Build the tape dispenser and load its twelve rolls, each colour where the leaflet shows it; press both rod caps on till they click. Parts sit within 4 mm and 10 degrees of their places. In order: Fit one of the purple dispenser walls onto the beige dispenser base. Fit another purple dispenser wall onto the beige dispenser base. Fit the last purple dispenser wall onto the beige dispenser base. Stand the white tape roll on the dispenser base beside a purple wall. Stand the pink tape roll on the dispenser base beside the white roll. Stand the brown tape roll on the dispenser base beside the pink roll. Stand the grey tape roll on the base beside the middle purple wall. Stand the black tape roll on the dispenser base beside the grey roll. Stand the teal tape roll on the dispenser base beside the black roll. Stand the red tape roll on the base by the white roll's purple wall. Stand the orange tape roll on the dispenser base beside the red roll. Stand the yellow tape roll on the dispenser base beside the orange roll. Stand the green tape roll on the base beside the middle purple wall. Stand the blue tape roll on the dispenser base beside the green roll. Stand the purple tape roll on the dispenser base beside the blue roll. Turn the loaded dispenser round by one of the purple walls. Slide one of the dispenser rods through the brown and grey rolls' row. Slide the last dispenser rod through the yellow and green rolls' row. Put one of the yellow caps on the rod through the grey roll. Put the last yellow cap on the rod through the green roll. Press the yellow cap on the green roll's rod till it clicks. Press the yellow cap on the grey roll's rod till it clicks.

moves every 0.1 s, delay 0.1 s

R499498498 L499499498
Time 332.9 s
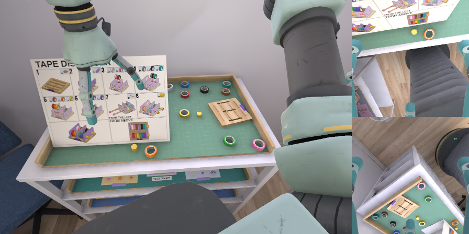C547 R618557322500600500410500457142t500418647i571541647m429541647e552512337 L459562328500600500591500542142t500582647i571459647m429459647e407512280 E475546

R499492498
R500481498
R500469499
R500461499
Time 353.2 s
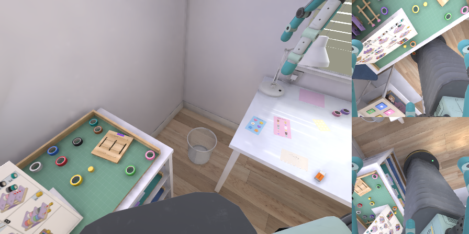C549 R575536314500600500500500400142t500418647i571541647m429541647e623501268 L410538299501600500571499570142t500582647i571459647m429459647e367510252 E495548

E628513
E604511
E569507
hold
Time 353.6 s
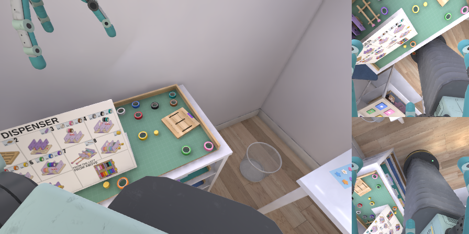C552 R607535266500600500450500414142t500418647i571541647m429541647e626500202 L457537335501600500597499525142t500582647i571459647m429459647e396509316 E524551

hold
hold
hold
hold
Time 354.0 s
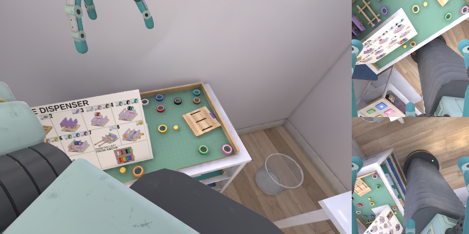C552 R610535257500600500443500418142t500418647i571541647m429541647e623499192 L466537338501600500599499517142t500582647i571459647m429459647e404509324 E529552

hold
L495509507t500498500i498501500m502501500
L489519517t500490500i491505500m509505500
L483531528500499500500t500488500i490506500m510506500
L480537534t500490500i490506500m510506500
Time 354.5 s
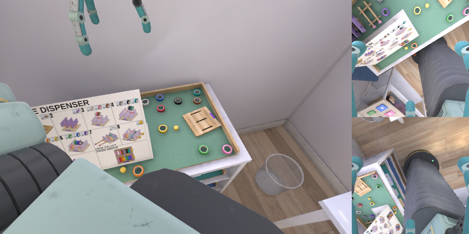C552 R610535257500600500443500418142t500418647i571541647m429541647e623500192 L462545346501600500598499518126t500571647i561465647m439465647e401513325 E529552

L479542537500499500500t500493500i491505500m509505500
L479542538t500494500i490505500m510505500
L479542537501499500500t500495500i490505500m510505500
L479542537t500494500i491506500m510506500
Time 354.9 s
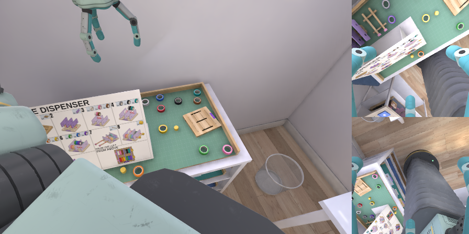C552 R610535257500600500443500418142t500418647i571541647m429541647e623500192 L455559358501600499598499519106t500564647i551470647m449470647e397523326 E529552

L479542537501499500500t500493500i491506500m509506500
L479542537t500492500i490506500m510506500
L479541537501499500500t500492500i490506500m510506500
L478542537501499500500t500491500i490506500m510506500
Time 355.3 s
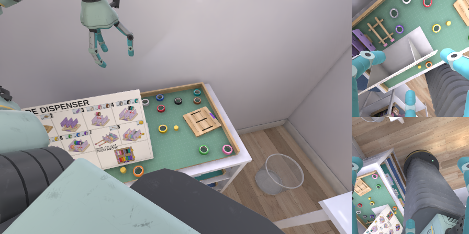C552 R610535257500600500443500418142t500418647i571541647m429541647e623500192 L448576373501600500598499520081t500555647i540477647m461477647e395531327 E529552

L476543533501498500500t500491500i489506500m511506500
L472544526t500490500i489506500m511506500
L466543514t500488500i489506500m511506500
L460542503501499501500t500488500i489506500m511507500
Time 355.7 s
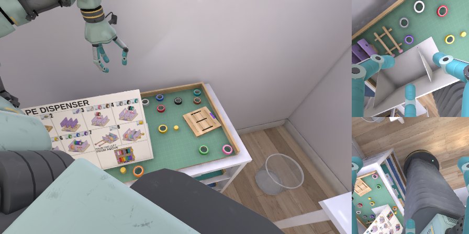C552 R610535257500600500443500418142t500418647i571541647m429541647e623499191 L437593383501600500598499521053t500542647i527484647m473484647e393538327 E529552

L457541495t500487500i490506500m507504500
L456541492500499500500t500487499i495503499m506503499
L457542492500499500500t500487499i497502499m504502499
L457542493t500495498i492505497m508505497
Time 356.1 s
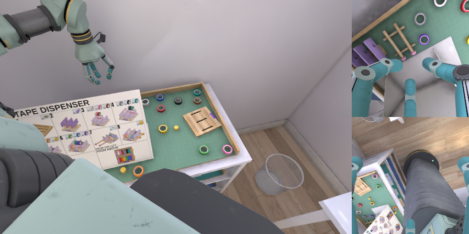C552 R610535257500600500443500418142t500418647i571541647m429541647e624500192 L421609382501600500597500523029t500525646i518489646m482489647e386546321 E529552

L457542493t500485493i477513487m523513487
L457541493501499500500t500499500i498501499m502501499
L457541493t500489496i490505494m510506494
L457541493500499500500t500505504i511493506m489493506
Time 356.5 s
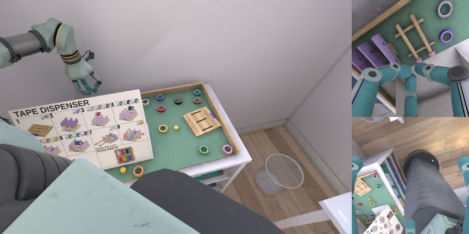C552 R610535257500600500443500418142t500418647i571541647m429541647e624499192 L405625380500600500597500524006t500516643i508496642m492496642e381551315 E529552

L458541493500499500500t500504503m490494505
L462539493
L473535495501499501500
L485529497
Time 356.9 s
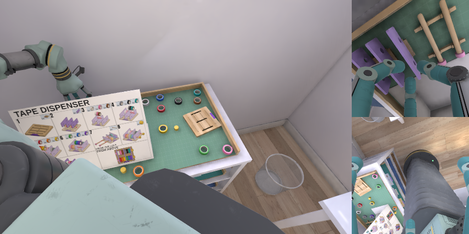C552 R610535257500600500443500418142t500418647i571541647m429541647e624500192 L391641378500600500597500525023t500520646i517490647m483490646e381553314 E529552

L495518498
hold
hold
hold
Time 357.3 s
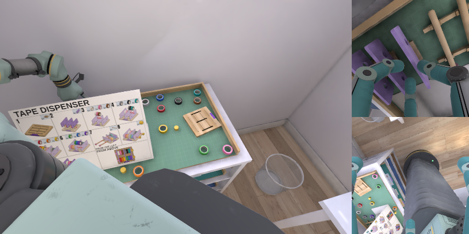C552 R610535257500600500443500418142t500418647i571541647m429541647e624499192 L389646378500600500597500525024t500520646i517490647m483490646e382554315 E529552

hold
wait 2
L502498499
hold
L502498499
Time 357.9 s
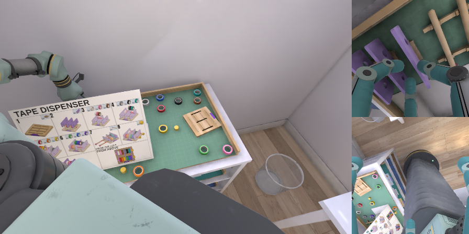C552 R610535257500600500443500418142t500418647i571541647m429541647e624499192 L390646378500600500597500525024t500520646i517490647m483490646e382554315 E529552

hold
hold
hold
L501505498
L502513498500500499500
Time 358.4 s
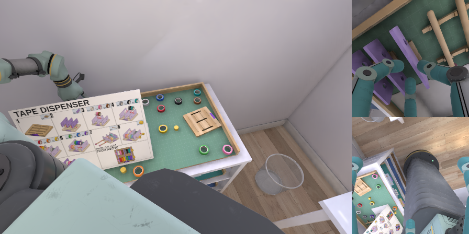C552 R610535257500600500443500418142t500418647i571541647m429541647e624499192 L390646378500600500597500525024t500520646i517490647m483490646e382554316 E529552

L501518498
L500517499
L500510499
L501504499
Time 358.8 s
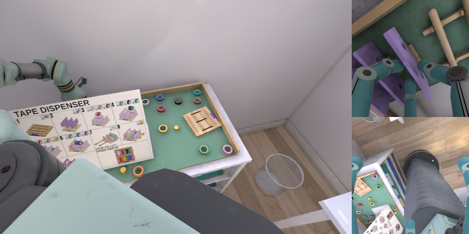C552 R610535257500600500443500418142t500418647i571541647m429541647e624499192 L390653378501600500597499525024t500520646i517490647m483490647e384555319 E529552

hold
hold
hold
Lt500496500i496502500m503502500
Lt500495500i495503500m504502500
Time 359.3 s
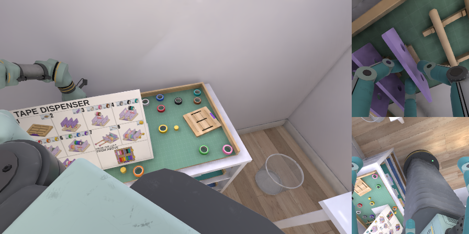C552 R610535257500600500443500418142t500418647i571541647m429541647e624499192 L390653378501600500597499525024t500520646i517490647m483490647e384556319 E529552

Lt500495500i495503500m504502500
Lt500495500i495503500m504503500
Lt500495500i495503500m504503500
Lt500495500i494503499m504503500
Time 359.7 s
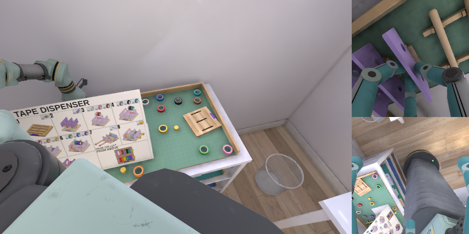C552 R610535257500600500443500418142t500418647i571541647m429541647e624499192 L390653378501600500597499525012t500514647i512493647m487493647e384556319 E529552

Lt500501500i499500499m505503500
Lm505503499
Lm506504499
L500498499t500498499i499501500m502502499
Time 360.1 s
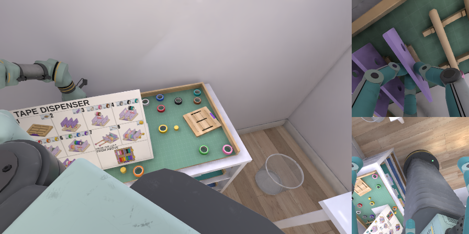C552 R610535257500600500443500418142t500418647i571541647m429541647e624499192 L390653378501600500597499525008t500515647i509494647m492495647e384556319 E529552

Lt500482491i480512487m519512486
Lt500468478i465521467m534520465
Lt500461467i460524450m540524448
Lt500462468
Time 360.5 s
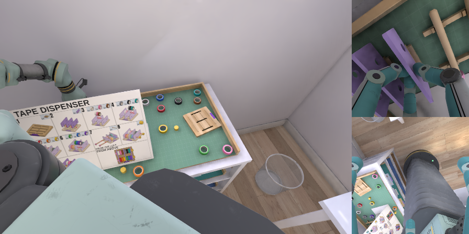C552 R610535257500600500443500418142t500418647i571541647m429541647e624499192 L390653378501600500597499525000t500511646i505496645m495496645e384556319 E529552

Lt500463470i462524452m539524450
Lt500464470
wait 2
L501486498
L501473499
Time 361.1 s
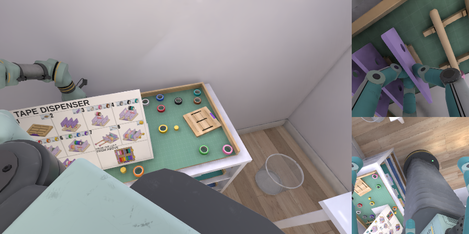C552 R610535257500600500443500418142t500418647i571541647m429541647e624499192 L390653378501600500597500525000t500511645i505495644m496495645e384555318 E529552

L500457499500500500500
L503450499500501500500
L519457500500505500500
L538472502500510500500
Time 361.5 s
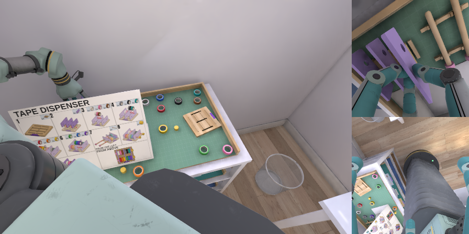C552 R610535257500600500443500418142t500418647i571541647m429541647e624499192 L391638378501600500597499524000t500511645i505495644m496495645e379553312 E529552

L554488504500514501500
L561496506500516501500
L564501505500516500500
L563501505500516500500
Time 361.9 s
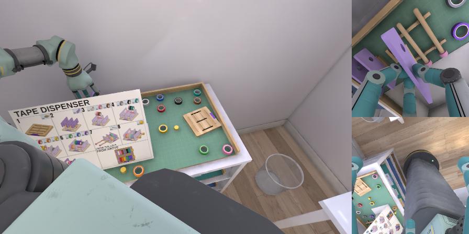C552 R610535257500600500443500418142t500418647i571541647m429541647e624499192 L410634380500600500600500506000t500511645i505495644m496495645e385552320 E529552

L563501504500516500500
L563501504500516500500
L563501504500516499500e534498531
L562501504500516499500e538497532
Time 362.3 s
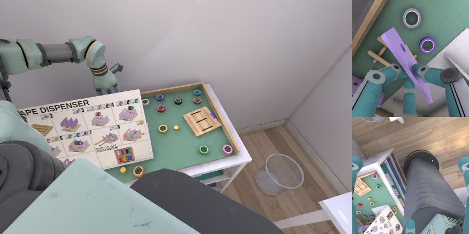C552 R610535257500600500443500418142t500418647i571541647m429541647e623499192 L434635382500600500599500486000t500511645i505495644m496495645e396552330 E529552

L562501505501516500500
L562501504501516500500
L562501500501516500500
L562501496500516500500
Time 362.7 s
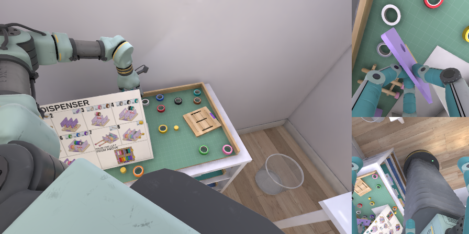C552 R610535257500600500443500418142t500418647i571541647m429541647e623499192 L457636384500600501594501465000t500511645i505495644m496495645e410551340 E529552

L562501490500517500500
L561501485500517500500
L560501481501516500500
L559501480501516500500
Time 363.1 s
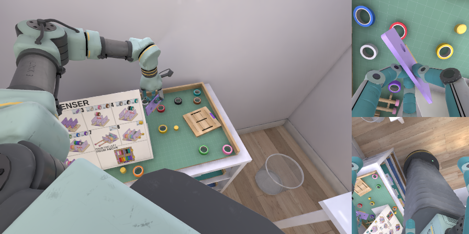C552 R610535257500600500443500418142t500418647i571541647m429541647e623499191 L480637380499600501584501446000t500511645i505495644m496495645e426552347 E529552

L559501480501516500500
L559501480500516500500
L559501480500516500500
L559501480500516500500
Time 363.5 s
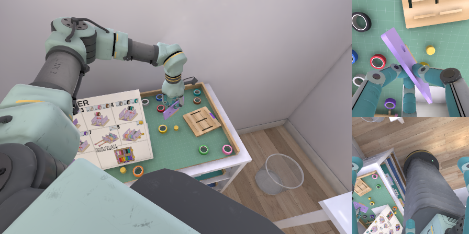C552 R610535257500600500443500418142t500418647i571541647m429541647e623500191 L502638373499600502571502430000t500511645i505495644m496495645e443552351 E529552

L559501480500516500500
L559502480500516500500
L556505481500515500500
L551509483501514499500
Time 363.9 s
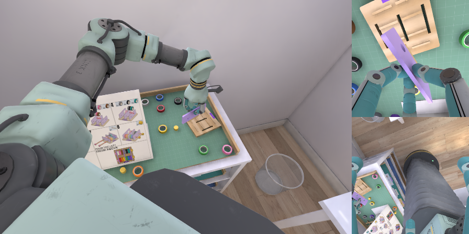C552 R610535257500600500443500418142t500418647i571541647m429541647e623499191 L525639366499600502555502416000t500511645i505495644m496495645e464554351 E529552

L535516488501510499500
L518522493
L505518497500502500500
hold
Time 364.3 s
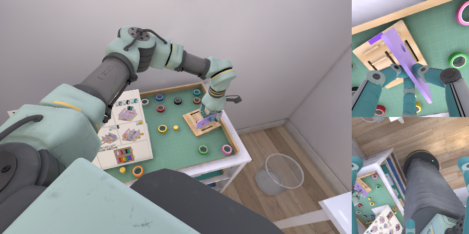C552 R610535257500600500443500418142t500418647i571541647m429541647e622500192 L537646362499600502545502411000t500511645i505495644m496495645e473559349 E529552

hold
hold
hold
hold
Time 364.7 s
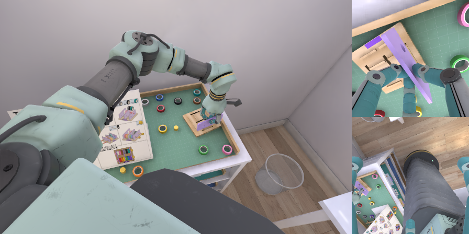C552 R610535257500600500443500418142t500418647i571541647m429541647e623500191 L537647362499600502545502411000t500511645i505495644m496495645e474560349 E529552

hold
L497499500
L496499501
hold
hold
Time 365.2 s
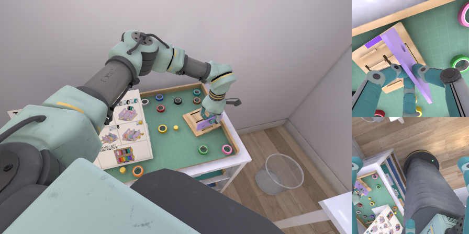C552 R610535257500600500443500418142t500418647i571541647m429541647e623500191 L537647362499600502545502411000t500511645i505495644m496495645e473560349 E529552

hold
L498502499
L498505499
L498507499
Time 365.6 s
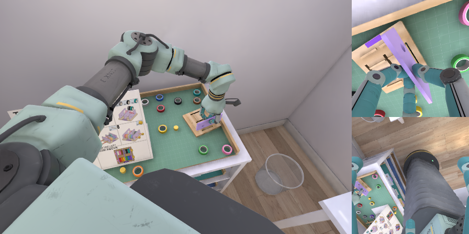C552 R610535257500600500443500418142t500418647i571541647m429541647e623500191 L537648362499600502545502411000t500511645i505495644m496495645e473560349 E529552

L498507499
L498507499
L498507499
L499506499
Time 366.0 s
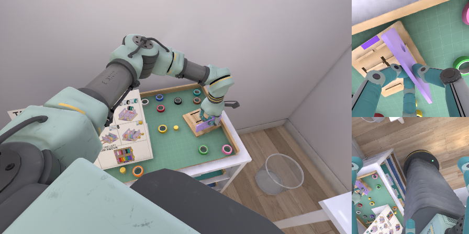C552 R610535257500600500443500418142t500418647i571541647m429541647e623500191 L536652362499600502545502411000t500511645i505495644m496495645e474562349 E529552

L499506499
L499504499
hold
hold
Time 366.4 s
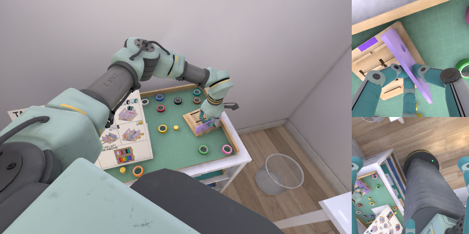C552 R610535257500600500443500418142t500418647i571541647m429541647e623500191 L537654362499600502545502411000t500511645i505495644m496495645e474564349 E529552

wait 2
Li462524453m538524451
Lt500473480i470519469m531520467
Lt500492495i492507492m509507491
Lt500507501i510496502m490496501
L498499500t500509502i512495503m488495502
Lt500509502i511495503
